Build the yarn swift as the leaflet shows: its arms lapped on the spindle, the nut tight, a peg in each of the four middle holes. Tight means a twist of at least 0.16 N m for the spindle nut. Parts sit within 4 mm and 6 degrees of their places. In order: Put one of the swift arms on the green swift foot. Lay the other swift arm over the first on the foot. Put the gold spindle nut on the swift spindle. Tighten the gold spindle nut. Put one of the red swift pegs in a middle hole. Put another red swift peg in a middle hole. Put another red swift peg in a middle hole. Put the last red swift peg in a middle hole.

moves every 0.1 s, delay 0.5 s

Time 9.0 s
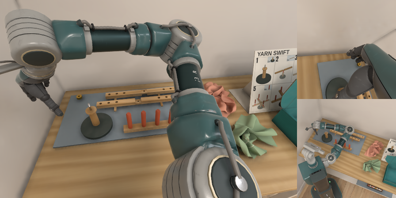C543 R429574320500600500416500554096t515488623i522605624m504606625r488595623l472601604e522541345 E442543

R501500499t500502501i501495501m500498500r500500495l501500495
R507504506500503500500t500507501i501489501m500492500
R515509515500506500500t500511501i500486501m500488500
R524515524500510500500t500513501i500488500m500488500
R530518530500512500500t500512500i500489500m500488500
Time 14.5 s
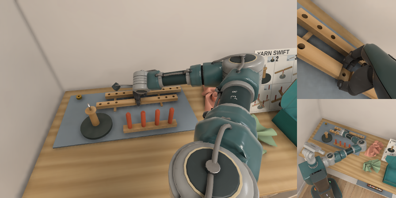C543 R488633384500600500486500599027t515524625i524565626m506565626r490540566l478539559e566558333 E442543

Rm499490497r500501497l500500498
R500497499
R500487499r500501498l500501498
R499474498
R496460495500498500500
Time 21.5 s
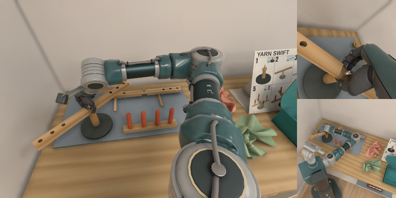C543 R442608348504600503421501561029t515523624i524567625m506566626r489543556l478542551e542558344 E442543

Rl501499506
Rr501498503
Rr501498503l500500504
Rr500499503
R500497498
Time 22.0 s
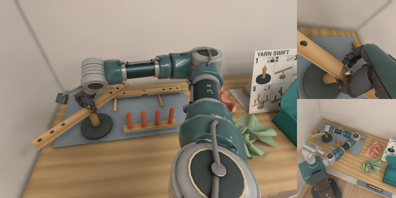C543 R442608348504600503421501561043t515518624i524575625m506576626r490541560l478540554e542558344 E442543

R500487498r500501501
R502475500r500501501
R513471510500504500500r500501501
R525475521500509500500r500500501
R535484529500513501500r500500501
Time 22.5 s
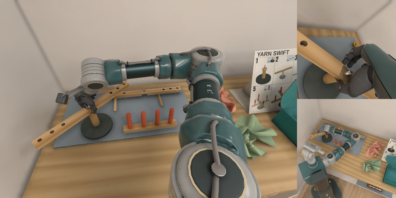C543 R442608348504600503421502561042t515518624i524575625m507576626r490539564l478539559e542558344 E442543

R539493534500514501500
R541498535499515501500
R541500535499515500500
R541501535500515500500
R541502535501515501500
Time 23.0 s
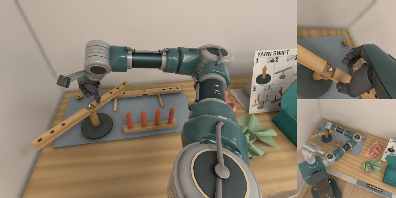C543 R449596354504600503426501567042t515518624i524575625m507576626r490540565l478540559e547556343 E442543

R541504535501515501500e521503488
R541506535500515501500e518505488
R540509535500515501500
R540512534500515500500
R538518532500514500500
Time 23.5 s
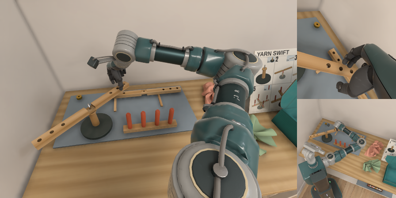C543 R473596375502600501450501586042t515518624i524575625m507576626r490540566l478540559e565556334 E442543

R535525530501513501500
R528532524501510501500
R521536517501508500500
R511531509
R504522503501502500500
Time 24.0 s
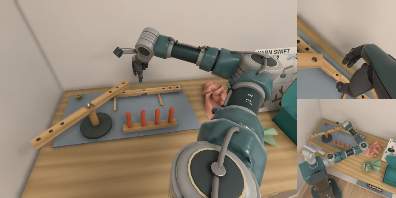C543 R492600393501600499472501596042t515518624i524575625m507576626r490540566l478540559e571556330 E442543

R501513499
R501507498
R500503498
hold
hold
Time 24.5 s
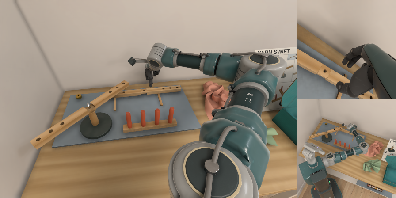C543 R503616403500600500486500599042t515518624i524575625m507576626r490540566l478540559e573555328 E442543

R500499499
R500500499
R501509500
R501518500
R500522500
R500520499
R500515498
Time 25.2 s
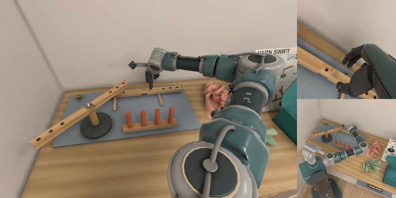C543 R503619403500600501487500599042t515518624i524575625m507576626r490540566l478540559e572555328 E442543

R500509499
R501504499
hold
R500499498
hold
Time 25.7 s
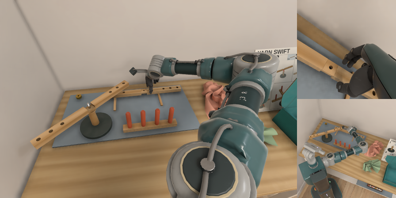C543 R504628403500600500487500599042t515518624i524575625m507576626r490540566l478540559e571556330 E442543

Rt500503500i500497500m500497500
Rt500509500i500492500m500491500
Rt500512500i500488500m500487500
Rt500511500i500488500m500487500
Rt500503500i500491500m500497499
Rt501511497i499497498m499496497r500500499l501500499
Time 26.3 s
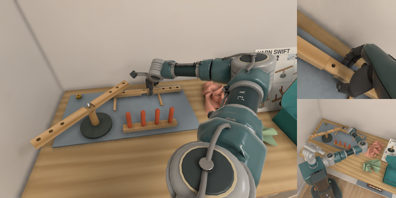C543 R504631403500600501487500599042t515518624i524575625m507576626r490540566l478540559e570556330 E442543

Rt502522493i498494497m499492495r500500497l501500497
Rt503530489i497490496m499488495
Rt503527490i498488496r500500497
Rt502527491i498486496m499485495r500500497l500500498
Rl501500498
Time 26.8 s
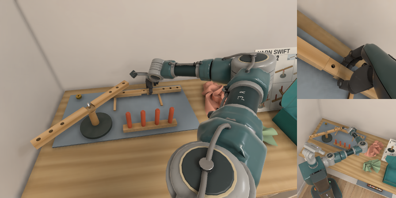C543 R504631403500600501487499599026t515524626i525565626m507566627r490540566l478540559e570556330 E442543

Rr500500497l501501498
Rt503527490r500500497l500501498
R501497499
R501486499m500486494r500501498l500500498
R500472498
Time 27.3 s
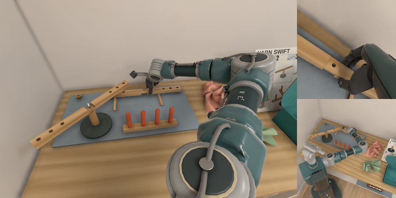C543 R504631403500600501487499599024t515527624i523567625m506566626r490540561l479540556e570556330 E442543

R499458497t502527490r500501498l500501498
R498448496
R495444494500502500500
R493445491499503500500r499502499
R486450484499506501500
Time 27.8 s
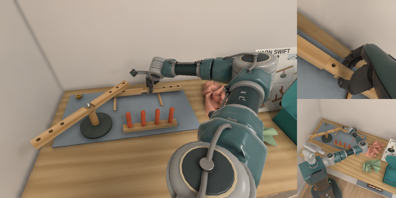C544 R504627403500600500487500599024t516527624i523567626m506566625r490540558l479541553e571556330 E442543

R480457476500509501500
R472473467500512501500
R466487461500514501500
R462495458500516501500t500527491
R462497457500516502500
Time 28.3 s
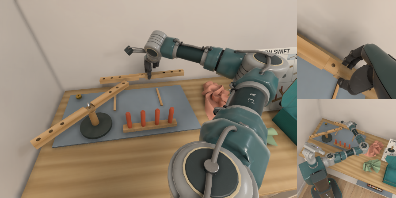C543 R500598399500600500492500600024t516527624i523566625m506566625r490542556l478542551e572555328 E442543

R462498456499516502500
R464498458499516501500
R470498465500513501500
R476498472500510501500
R479498475500509501500
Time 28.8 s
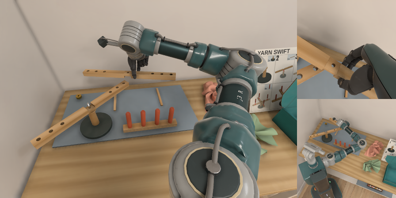C543 R485590382498600501515499599024t515527624i523566625m506566625r490543556l478542551e564556334 E442543

R478498474500509501500
R474497469500511501500e467453503
R471497465500513501500e461451501
R469498463501515501500e453458498
R470502464501514500500t503528490i499487496m500487495e451471496
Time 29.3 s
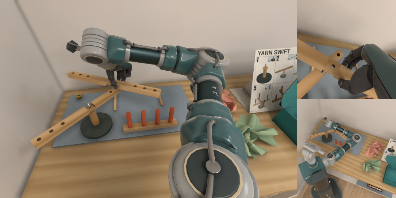C543 R468590363496600502539500592024t514527624i523566625m506566625r490543556l478542551e541557344 E442543

R479508474500510500500e465483496
R489511485500506501500e480489496
R496511493e493493498
R499507497e499496499
Re500498499
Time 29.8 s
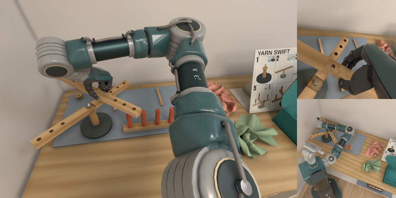C543 R455590348495600504557499582024t514526624i523566625m506566625r490543556l478542551e524539345 E442543

R500500498
hold
hold
R500503499500501500500
R500507500501502499500
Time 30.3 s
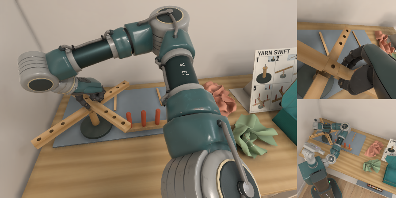C543 R450595343495600505563499578024t514527624i524566625m506566625r490543556l478542551e513533343 E442543

R499507500501502499500
R499504499501502499500
hold
hold
hold
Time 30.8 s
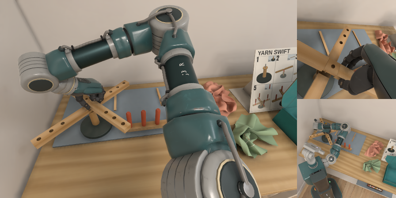C543 R450596343495600505564499577024t514527624i524566625m506566625r490543556l478542551e513533343 E442543

R500502499
R500506499t504528490
R500507499
R500505499
hold
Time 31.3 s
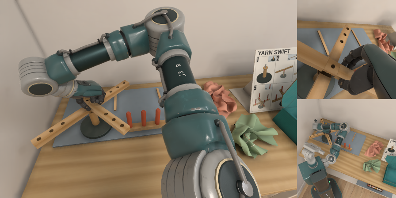C543 R450598343497600506565498576024t514527624i524566625m506566625r490543556l478542551e511534343 E442543

R501500498
hold
hold
R500499499499499498500
R499500499497498495500
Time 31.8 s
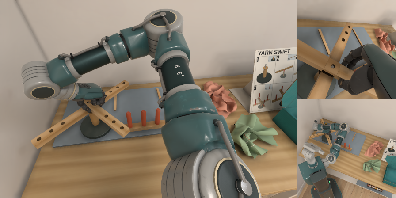C543 R450601343497600506565498576024t515527624i524566625m506566625r490543556l478542551e511535343 E442543

R499501499
R500501499
R501501498
R501501497
R500501498501500501500
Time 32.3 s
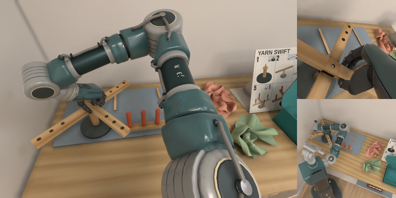C543 R450601343499600504565497576024t515527624i524566625m506566625r490543556l478542551e510535343 E442543

R501500499
R502500500501500501500
R502500500501500502500
R501500499
hold
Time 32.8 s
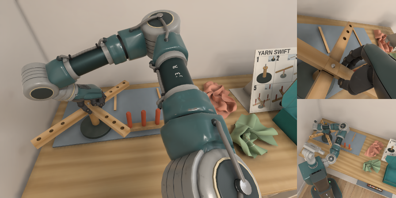C543 R450602343501600503564497577024t515527624i524566625m506566625r490543556l478542551e509536343 E442543

R500499498
hold
hold
R500502498501501501500
R500504498502501501500
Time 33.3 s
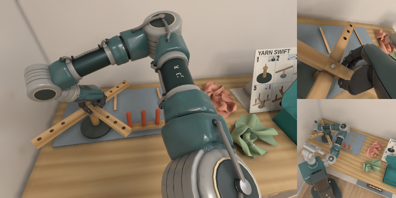C543 R450603343499600504564497577024t515527624i524566625m506566625r490543556l478542551e510536344 E442543

R501504498
R501503498501500501500
hold
hold
hold
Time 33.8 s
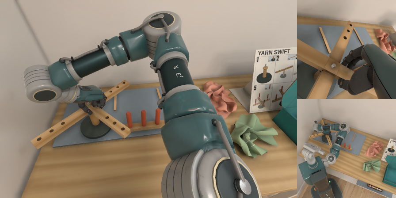C543 R450603343498600505564497576024t515527624i524566625m506566625r490543556l478542551e510536344 E442543

R500500499t502515496i499493498m500493498
Rt499500500i500499500m500499500
Rt500499500i500501500m500501500
Rt500499500i500502500m500502500
Rt500499500i500502500m500502500
Rt500498500i500503500m500503500
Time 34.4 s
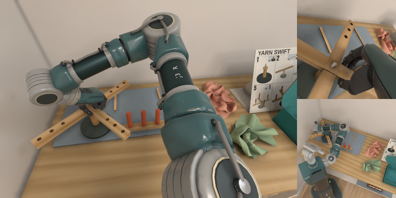C543 R450605343497600506565497576025t515526624i524566625m506566625r490543556l478542551e510537344 E442543

Rt500492500i500508500m500507500r500500503l500498502
Rt500493500m500507500r500499504l501497503
Rt500496500r500498507l501498505
hold
Rr500500504
Rr500500502l500500502
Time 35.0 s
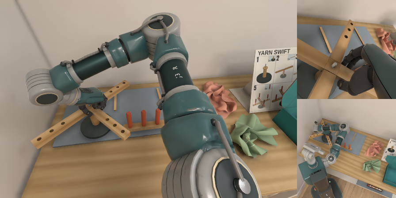C543 R450605343497600506565497576032t515523625i524570626m507570626r490543556l478542551e510537344 E442543

Rr500500502
Rl500500502
Rr500500502
Rl500500502
R501492499e502494499
R501480498
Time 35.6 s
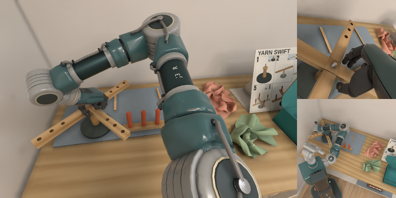C543 R450605343497600506565497576044t515518625i524576626m507576626r490541564l479539557e510537344 E442543

R495472504500494500500
R487472514500483499500
R479479525500473499500
R474488530500466499500e514499501
R472495533500463500500e515501501
R471499534500462500500
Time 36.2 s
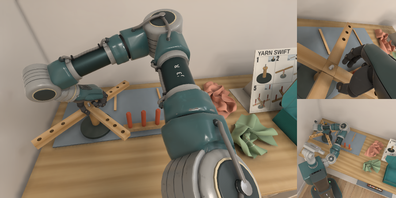C543 R450600343497600506564497577044t515518625i524576626m507576626r490541566l478539560e510535343 E442543

R471501534500462500500
R471502534500461500500
R470503534501461500500
R470505534501462500500e497508502
R471508533500463500500
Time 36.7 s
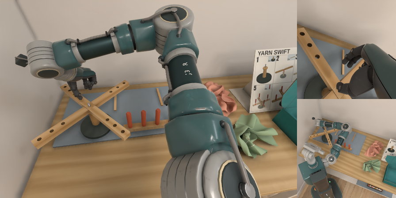C543 R437593358497600503514498599044t515518625i524576626m507576626r490541566l478539560e516533343 E442543

R472512531501464500500
R474517530501466500500
R476523528501469501500
R478529525502473501500
R483536519502478501500
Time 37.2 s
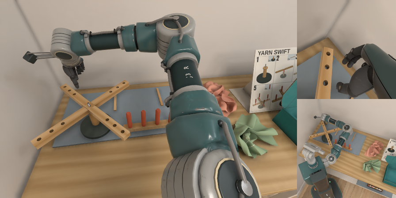C543 R422595377499600499447500585044t515518625i524576626m507576626r490541566l478539560e518537344 E442543

R488540512501484501500
R494535506500491501500
R498526502e487516497
R500515499
R501507498501500500500
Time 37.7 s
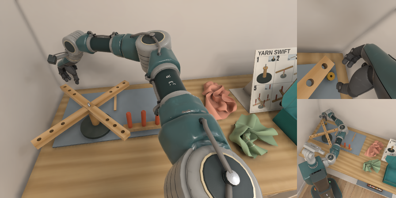C544 R409607392501600500410501543044t515518625i524576626m507576626r490541566l478539560e505548345 E442543

R500503498
R500501498
hold
hold
hold
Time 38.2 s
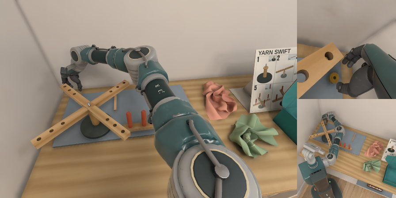C544 R407621395500600500405500532044t515518625i524576626m507576626r490541566l478539560e497558343 E442543

hold
R503508497
R504518496
R504522496
R502520497
R501514498
